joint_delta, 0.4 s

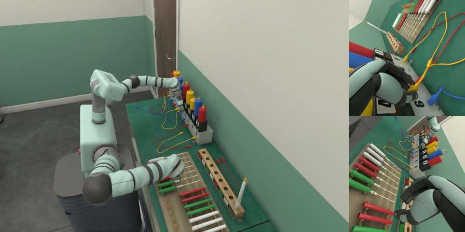R joints 50 131 -43 129 160 -46 -52, 380 -333 238, 18 -9 -98, 43 90 0, 21, tips 13 22 104, 20 56 105, 6 56 105. L joints 86 68 -77 66 154 -77 -66, 616 292 133, 19 0 -98, 0 100 0, 8, tips 12 -28 104, 20 -49 105, 6 -49 105. Torso joints 189. Base. Camera 143 -944 1076, 26 76 -60, 95 -32 0

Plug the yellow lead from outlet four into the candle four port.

R501501501500502499500500t500500500i500501500m500500500 L487477537463487473506492t502483494i498508497m499508496 B500500500
